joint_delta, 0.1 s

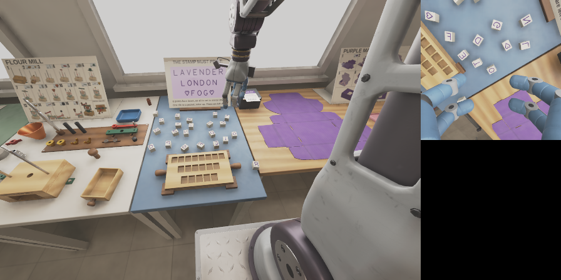R joints -5 14 107 0 60 37, 792 40 191, -1 0 -100, 85 -53 -1, 60, tips 18 -43 145, 18 33 134, -18 33 134, -18 -33 134. Torso joints 298. Base. Camera 323 182 489, 67 -7 -73, -10 -99 0

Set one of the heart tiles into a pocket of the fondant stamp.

R491553459501482758487t500509488i500495497m500495497r500505497
